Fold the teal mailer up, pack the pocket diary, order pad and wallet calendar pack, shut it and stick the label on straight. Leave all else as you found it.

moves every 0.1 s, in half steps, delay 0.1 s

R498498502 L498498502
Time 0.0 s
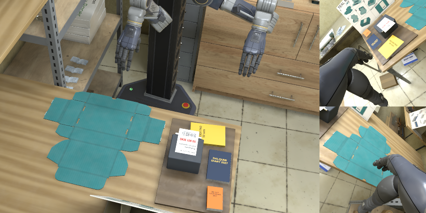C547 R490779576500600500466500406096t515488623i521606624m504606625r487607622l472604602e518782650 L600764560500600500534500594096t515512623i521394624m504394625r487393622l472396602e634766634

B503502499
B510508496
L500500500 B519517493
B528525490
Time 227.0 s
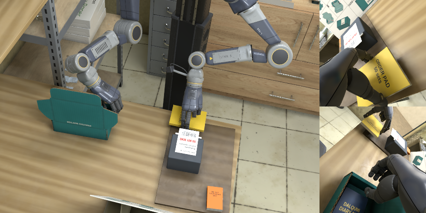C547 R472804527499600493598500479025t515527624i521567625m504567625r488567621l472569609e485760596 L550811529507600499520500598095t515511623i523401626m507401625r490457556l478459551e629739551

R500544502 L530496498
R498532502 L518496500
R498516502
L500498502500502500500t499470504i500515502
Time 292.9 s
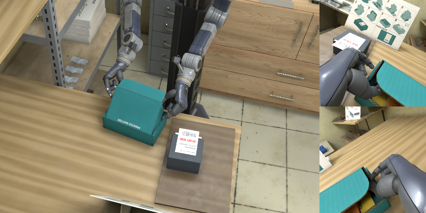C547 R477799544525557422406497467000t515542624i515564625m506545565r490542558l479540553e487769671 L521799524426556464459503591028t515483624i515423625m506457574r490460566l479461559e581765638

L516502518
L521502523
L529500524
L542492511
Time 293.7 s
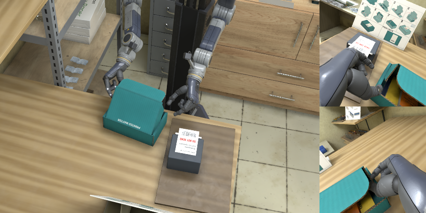C547 R477799544525557422405497467000t515542624i515564625m506545565r490542558l479540553e487769671 L532795527428562468458498591028t515483624i515423625m506457574r490460566l479461559e587765638

L490454483539490475500
L488450483543490472500
L480450484544496468500
L467452492542506466500
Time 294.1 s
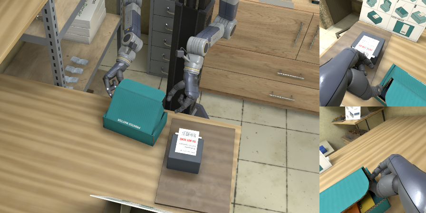C547 R477799544525557422406497467000t515542624i515564625m506545565r490542558l479540553e487769671 L530785523443581486450480584028t515483624i515424625m506457574r490460566l479461559e588769607

L450458506538524469500
L436466518533542476500
L434474523524554485500
L438480522513560494500
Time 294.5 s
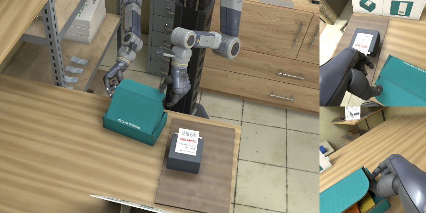C547 R477799544525557422405497467000t515542624i515564625m506545565r490542558l479540553e487769671 L520777526463591518464468587028t515483624i515424625m506457574r490460566l479461559e582762579

L446490519501566506500
L454498518492568513500
L460500515488566518500
L461504513488560518500
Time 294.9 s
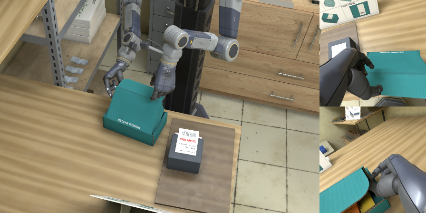C547 R477799544525557422406497467000t515542624i515564625m506545565r490542558l479540553e487769671 L508776531474590534511468594028t515483624i515424625m506457574r490460566l479461559e582760577

L469512512492540513500
L479522509497522508500
L485524508
L491522507
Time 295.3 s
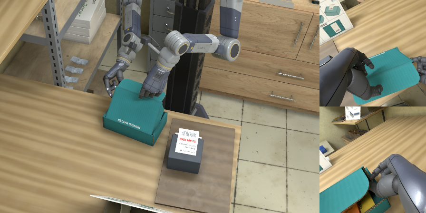C547 R477799544525557422406497467000t515542624i515564625m506545565r490542558l479540553e487769671 L502779533476590537539474588028t515483624i515424625m506457574r490460566l479461559e583761578

hold
L500502502
hold
hold
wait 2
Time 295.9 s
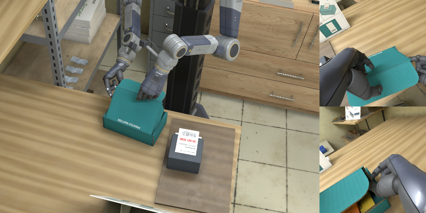C547 R477799544525557422406497467000t515542624i515564625m506545565r490542558l479540553e487769671 L501781533476590537539474589028t515483624i515424625m506457574r490460566l479461559e583762579

hold
L502498500
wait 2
Rt498503499i501495499m500500501
Rt499501500i500498500
Rt500499500i500501500m500500499
Rt500498500i500502500m500500499
Rt500497500i500503500
Rt500496500i500504500
hold
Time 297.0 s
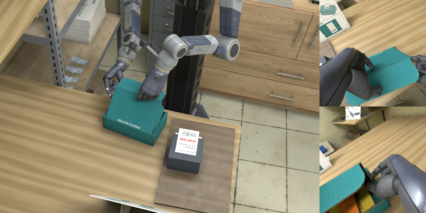C547 R477799544526557422406497467002t515539624i515567626m506544565r490542558l479540553e487769671 L501781533476590537539474589028t515483624i515424625m506457574r490460566l479461559e583762579

Rt500498500
Rt500493500i500499500m500500503r500500502l500500502
Rt500493500i500497500m500500506l500498503
Rt500493500i500496500m500500506l501498503
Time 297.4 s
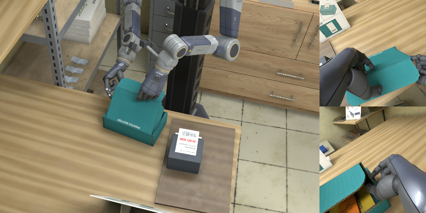C547 R477799544526557422406497467008t515534624i515569626m506544566r490542559l479540554e487769671 L501781533476590537539474589028t515483624i515424625m506457574r490460566l479461559e583762579

Rm500501504r500500502l501499503 Lt499499500
Rm500500502 Lt499499501
Ri500497499m500500502r500500502
R500498502r500500502l500500501
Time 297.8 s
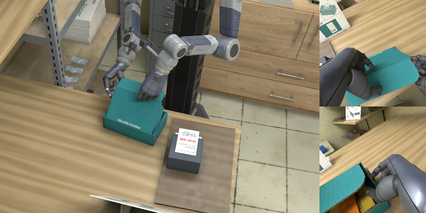C547 R477799544526557422406497467012t515529624i515567626m506544571r490542562l479539557e487769671 L501781533476590537539474589028t515483625i515424625m506457574r490460566l479461559e583762579

R498498502m500499501l500500501
R499500504i500497500r500499501
R499500510r500499501
R500500518i499500500 Lt499500499
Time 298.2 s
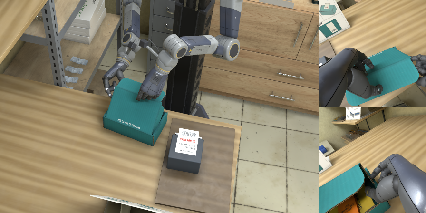C547 R476799544526557422406497467010t515529624i515565625m506543572r490542564l479539558e486768672 L501781533476590537539474589027t515482625i515424625m506457574r490460566l479461559e583762579

R504502528i500501500m500500501r500499501l500500501
R505504536r500499501
R492496535m500500501r500499501e466490531
R472488534r500500501 Lt500501500
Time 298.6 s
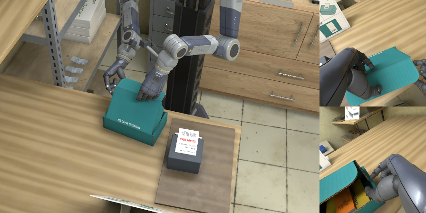C547 R476800550526557422406497467011t515529624i515565625m506543573r490540565l479539559e480767678 L501781533476590537539474589027t515482624i515424625m506457574r490460566l479461559e583762579

R463480523508502497500m500500501
R463476511519504493500
R471472498531506492500
R480472486541508491500 L502500502
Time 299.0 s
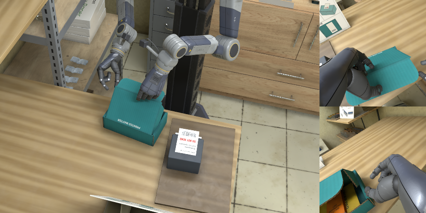C547 R468795554526563427405503470011t515529624i515565625m506543574r490540566l479539559e480767677 L501781533476590537539474589028t515483624i515424625m506457574r490460566l479461559e583762579

R488478483545510488500
R489482479547508486500e627502359
R482482472547504488500e598478338
R471480461545502488500e551460332
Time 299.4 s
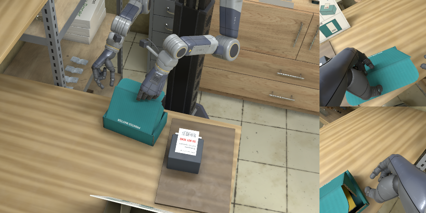C547 R465791550529582450405522480011t515529624i515565625m506543574r490540566l479539559e504767648 L501781533476590537539474589028t515483624i515424625m506457574r490460566l479461559e583762579

R462492442542492484500e510440329
R454502425540480479500 Lt500499500
R455506421527472476500
R464508424514468480500
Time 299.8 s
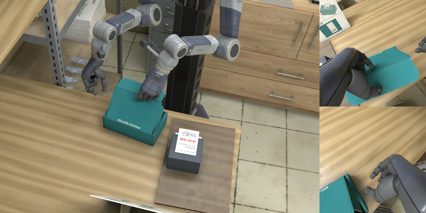C547 R457791537545587481411542480011t515529624i515565625m506543574r490540566l479539559e500752612 L501781533476590537539474589028t515483624i515424625m506457574r490460566l479461559e583762579

R487516431492460485500
R508522436468452488500
R524530438447444493500
R532534435435440494500
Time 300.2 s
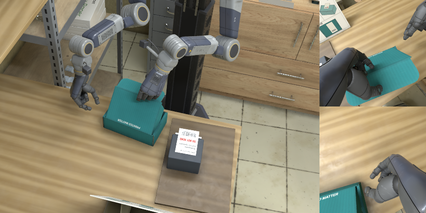C547 R456795522559580490429546447011t515529624i515565625m506543574r490540566l479539559e490745605 L501781533476590537539474589027t515483624i515424625m506457574r490460566l479461559e583762579

R532536439435446496500
R531532448441456498500
R543532462458472499500
R559532474474486499500
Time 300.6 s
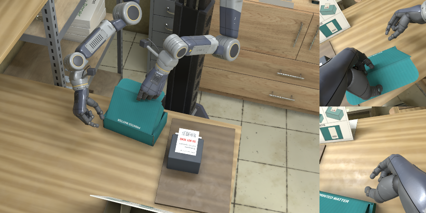C547 R463802509567572482459516410011t515529624i515565625m506543574r490540566l479539559e481743604 L501781533476590537539474589028t515483624i515423625m506457574r490460566l479461559e583762579

R571532485486494500500
R573528490
R559522500
R539514507
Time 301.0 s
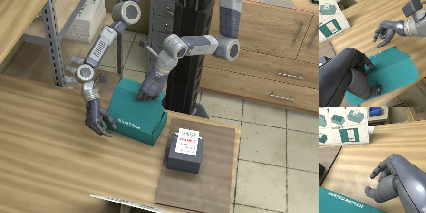C547 R477808505568570479464508407011t515529624i515565625m506543574r490540566l479539559e486744604 L501781533476590537539474589027t515482624i515423625m506457574r490460566l479461559e583762579

R519506508
hold
hold
Lt500501500
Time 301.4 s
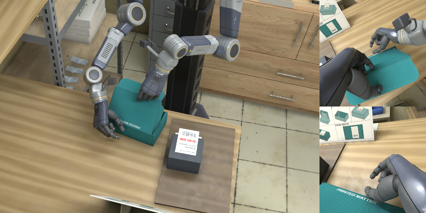C547 R481810505568570479463508407010t516529624i515565625m506543574r490540566l479539559e488746605 L501781533476590537539474589028t515483624i515423625m506457574r490460566l479461559e583762579

Rt499499500
R502498504t499499501
R504496503
hold
Rt499499500
R501498504 Lt500499500
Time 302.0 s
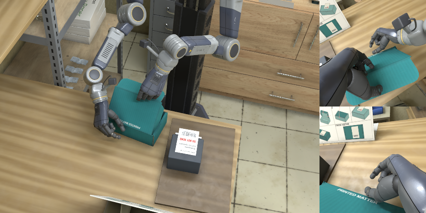C547 R481810505568570479463508407011t515529625i515565625m506543574r490540566l479539559e489746606 L501781533476590537539474589028t515483624i515423625m506457574r490460566l479461559e583762579

hold
Rt500506500i500496500
R501498506
Rt500506500i500495500
R503498506t500506500i500495500
R501498508t500505500i500495500 L501502504496500502500
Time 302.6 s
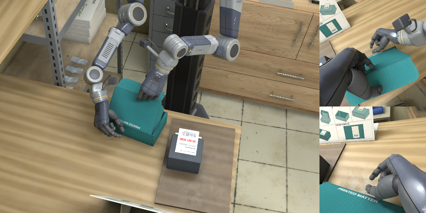C547 R482810506568570479463508407001t515535625i516560626m506543574r490540566l479539559e489746606 L501781533476590537539474589028t515483624i515423625m506457574r490460566l479461559e583762579

R501498508t500505500i501495500 L503506508489500506500
R503498508t500506500i501495500 L506510513481500509500
R503496508i501495500 L506516517475500511500
R503496510i500495500 L507518519471500512500
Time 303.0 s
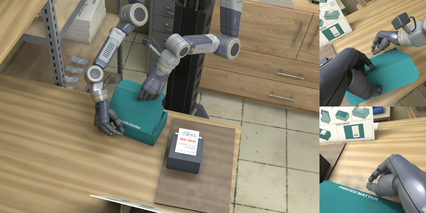C547 R482810507568570479463508407000t515541625i516555626m506543574r490540566l479539559e491748607 L502784534470592525540488591028t515483624i515423625m506457574r490460566l479461559e586766589

R503498508t501509497i501492497m500500499 L507518519471500512500
R503500508t502521491i503480491m500500497r500500498l500501498 L506518515471500512500
R503500508t502519493i503483493r500500497l501501497 L504520512471500512500
R503498508t501508497i501492497m500500497 L503520510471500512500t499500501
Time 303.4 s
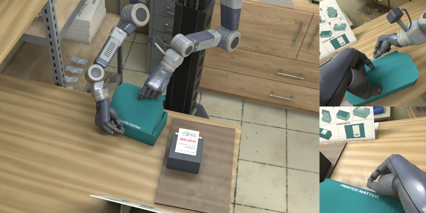C547 R483810509568570479463508407000t515544624i519553626m506543572r490540564l479540558e492749608 L503787536462592505540511591027t515482624i515423625m506457574r490460566l479461559e588769608

R503498506t500503499i498497499m500500497r500500497l501501498 L501518508470500514500
R503498508t500503498m500500497r500500497l500500498 L500520502471500512500
R503498508m500500497l500500498 L498524496477500509500
R503500508t501503498m500501498r499501498l500500499 L496526488487500506500
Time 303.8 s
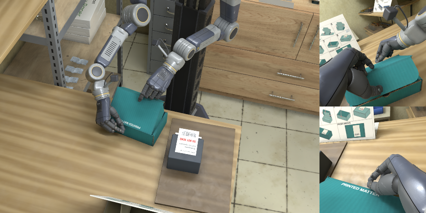C547 R483809509568570478463508408000t515544624i517554626m506543568r490540561l479540555e493749609 L503791536454588488539532586029t515484625i515423625m506457574r490460566l479461559e589769622

R503502508i501496499 L493526481498500502500
R503504508t500502499r500501500 L489524475506500497500t499498499
R505504509m500500501 L489522475511498494500t499495499
L491516479511498494500t500491498
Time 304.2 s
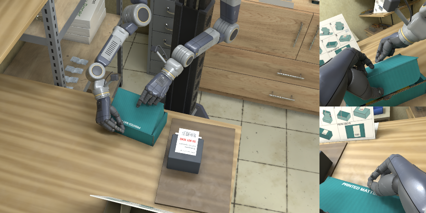C547 R483809510568570478463508408000t515545623i517555627m506544567r490541560l479540554e494750610 L501796532455589491539529588035t515490625i515424625m506457574r490460565l479461559e589769615

Rt500500499i501495498 L496508488508500497500t500489499r500500502
L500502498502500500500t500490499
Ri501496498 Lt499490499
Ri500496499 Lt499489499
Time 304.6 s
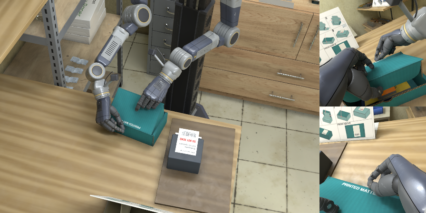C547 R483809510568570478463508408000t515545622i518555626m506544568r490541560l479540554e494750610 L500797531457590494539525589031t515486624i515424625m506457574r490460566l479461559e588769612

L500504500496500502500
Rt499499500 L502510502492500503500t500489499
L503516506491500505500t500489499
L505518509489500506500
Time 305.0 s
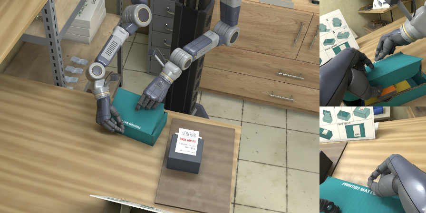C547 R483809510568570478463508408000t515545622i517556626m506544568r490541560l479540554e494750610 L500799531455589490539530587029t515484624i515423625m506457574r490460565l479461559e589769615

Ri501496499 L505514509489498506500t500490499r500500502
L503508506t500490499
hold
Lr500501501
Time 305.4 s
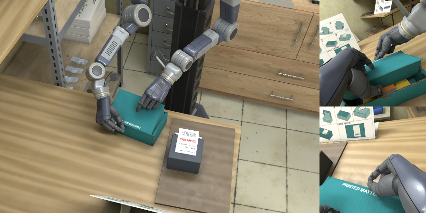C547 R483809510568570478463508408000t515545622i518556626m506544568r490541560l479540554e494750610 L501800532454587485538535586028t515482624i515423625m506457574r490459566l479461559e589769619

hold
L502500504
R504504503 L503498510504500499500i500502500
R502504502 L506496515508500499500r500501500
R500504500 L509494519510500497500
R500502498500500502500 L511494521513500494500t501494499
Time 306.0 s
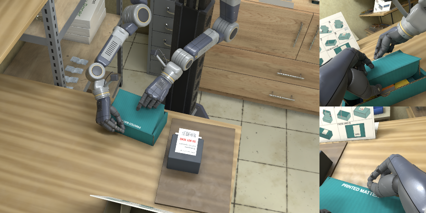C547 R483809510568570479463508407000t516543623i518555626m506544568r490541560l479540554e493750609 L502800534455588489539531587026t514480624i515422625m506457574r490460567l479461559e589769621

R499502496 L508498517517500494500i500504500r500501499
R493498495 L506502511519500491500t501497499i500506500
R481490492t500502499 L503506510521500491500t500504500i500508499r500500499
R471480496 L503508510521500491500t500507501i500509500
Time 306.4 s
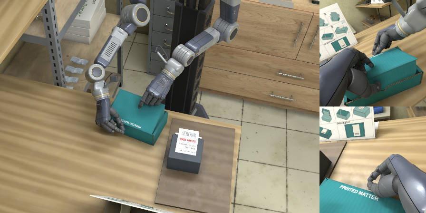C547 R482809508568570479463508408000t515542623i518554626m506544568r490541560l479540554e491748608 L504799537459591500540518590022t515475623i515420626m506457574r490461566l479461559e589769617

R460470505 L504514512521500489500i500508499r500499500
R453460512e491492491 L504518514519500491500i500507500
R448452517i500497499 L504518512513500494500t500502500i500506499
R450454519 L503518510508500497500
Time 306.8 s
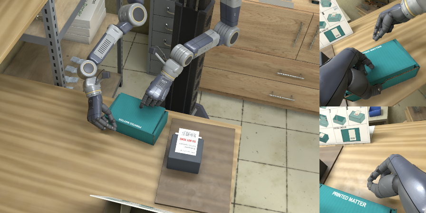C547 R472802509568570479463508408000t515542623i518554626m506544568r490541560l479540554e489747606 L505802540465593513540502591026t515482624i515425626m506457574r490460566l479461559e588770612

R462466515 L503518508
R477478511t500503499 L503516506
R491490505 Li500501500
R498498502
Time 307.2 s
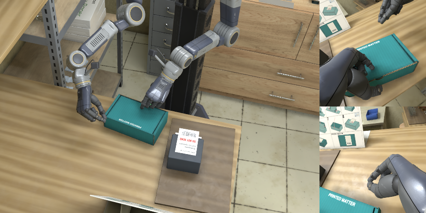C547 R465796512568570478463508408000t515542623i518553626m506544568r490541560l479540554e487746606 L505805541465593515541501591026t515483624i515427625m506457574r490460566l479461559e588770613

Li500500501
hold
R500498502 Li499499500
Li499498500
R503498506t500501500i500499499m500500501r500500501l500500501 L500494502i499498500
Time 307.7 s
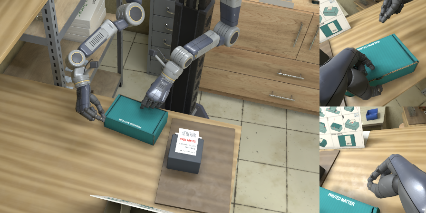C547 R465796512568570479463508408000t515542623i518553626m506544568r490541560l479540554e487746606 L505805541465593515541501591026t515483624i515427625m506457574r490460566l479461559e588770613

R507496511500498502500t500494501i499505500m500500504r500500502l500500502 L502476502i499497500
R515494522502494504500t500489501i499509501m500500505l500500503 L508454497496498501500
R519492534503490506500t500489501i498509501m500500505r500500502l500500503 L517444494488496500500i500499500
R526490547501486508500i499505500r499500502 L541454487476492499500
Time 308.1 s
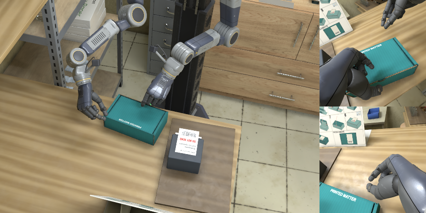C547 R467795516567573483466508406004t514533624i516561626m506544573r490541562l478540557e491749609 L507797540466593511539504592028t515483624i515424625m506457574r490460566l479461559e588770613

R531488552501484510500t500498500 L563470476462488501500
R529490551503484510500r500500502l500499501 L582480465450484502500e483480615
R526490543503486508500 L596484459442482504500e479470618
R518494530502490504500 L597490457440480504500e495472589
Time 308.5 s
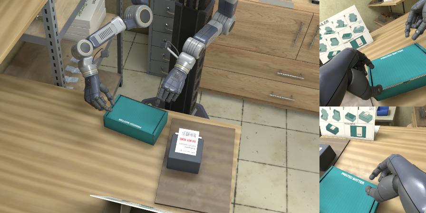C547 R473793527562578491476507403007t514531624i516562626m506544574r490541565l478539559e496754615 L524791531465590474528537589028t515483624i515424625m506457574r490460566l479461559e586766636

R510498517502494502500r500499501l501500501 L596500459442482505500
R505498507t500501500 L588504462448484507500
Rr500499501 L580504465456484506500
L567504471464488505500
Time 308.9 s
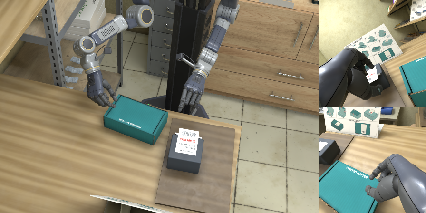C547 R474793529562578493479508403007t515532624i516562626m506544574r490540566l479539560e497756617 L543791521467571438516569571028t515483624i515424625m506457574r490460566l479461559e596763641

L548502480472492504500
L529500488482494502500
L514500496490496501500
hold
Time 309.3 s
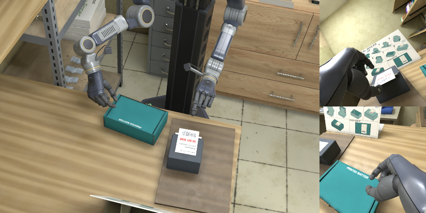C547 R474793529562578493479508403006t515532624i516562626m506544574r490540566l479539560e497755617 L551791517469561427512579560028t515483624i515424625m506457574r490460566l479461559e601763639

L498498502500500500500
hold
hold
L500512502t500495500i500505500
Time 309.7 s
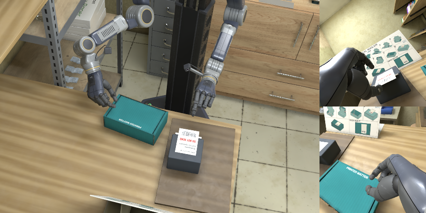C547 R474793529562578493479508403006t515532624i516562626m506544574r490540566l479539560e497755617 L550791517469561427512579560028t515483624i515424625m506457574r490460566l479461559e601763639

L500528500
L497538490i500505500
L493540481t500496500i500505500
L490530471t500496500i500505500
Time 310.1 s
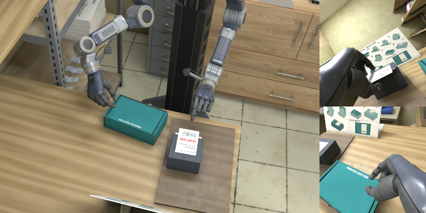C547 R474793529562578493479508403006t515532624i516562626m506544574r490540566l479539560e497755617 L550798515469561427512579560020t515478624i515429626m506457574r490460566l479461559e599765635

L489518465
L490508467t500497499i500505499
L490504471t501489498i502512497m500500498r500500497l500500498
L493500477t500498499i500504499m501500500r500500499l500501500
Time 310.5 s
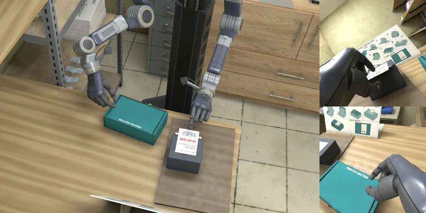C547 R474793529562578493479508403006t515532624i516562626m506544574r490540566l479539560e497756617 L547801507469561427512579560011t515472624i516436625m506457574r490460566l479461559e595767628

L495498480t501493498i501507498m500500498r500500498l500500499
L497498490t499505502i498493502m500500501r500500502l500500501
Lt499504502
L500498502
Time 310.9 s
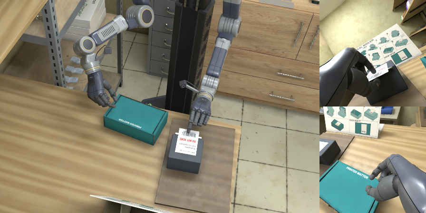C547 R474793529562578493479508403006t515532624i516562626m506544574r490540566l479539560e497756617 L546802504469561427512579560011t515472624i515435625m506457573r490460566l478461559e594768625

Lm500500501
Lt500494500i500505500
Lt500492500
Li501506500
Lt500494500i501506500
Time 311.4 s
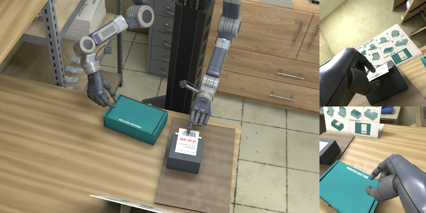C547 R474793529562578493479508403006t515532624i516562626m506544574r490540566l479539560e497756617 L547801504469561427512579560006t515468625i515438626m506457574r490460566l478461559e594768625

Lt500494500i501506500
Lt500495500i500506500
Lt500494500i500506500
hold
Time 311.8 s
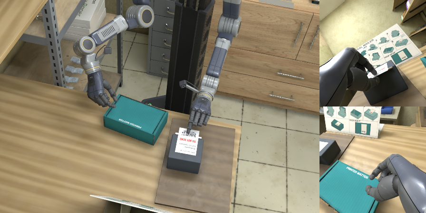C547 R474793529562578493479508403006t515532624i516562626m506544574r490540566l479539560e497756617 L547801504469561427512579560000t515462625i516444626m506457574r490460566l478461559e594768625

Lt502486494i503514494m500500498r500500498l500500499
Lt503473487i505527486m500500497r500500497l501500497
Lt505465480i508535478m500500497
Lt504470483i507535478m500500497r500500497
